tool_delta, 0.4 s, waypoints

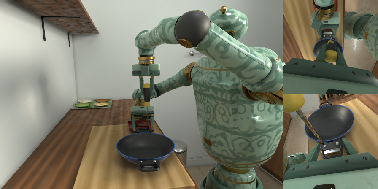R 4 313 786, 5 57 -82, -100 1 -5, 71. L 21 144 782, 2 100 1, 98 -1 -19, 29. Base. Camera 384, 0 19 98, 100 1 0

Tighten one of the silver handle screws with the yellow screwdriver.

R500500500500500500490 L500500501500500394490 B500500500
